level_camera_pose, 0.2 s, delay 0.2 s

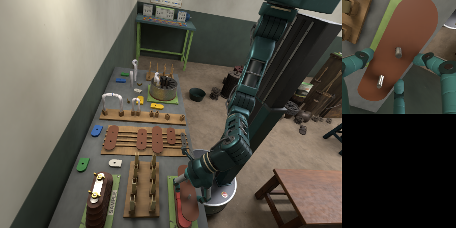R 171 578 291, 2 100 0, 100 -2 6, 64, tips 0 -53 152, 29 17 153, -29 17 153. Base. Camera 699, 10 64 76, 99 -16 0
R543645323502600500600498506064t500500500i500500500m500500500 B500500500

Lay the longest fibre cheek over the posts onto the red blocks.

R543651323502600500600498506048t500510499i497498499m503498499
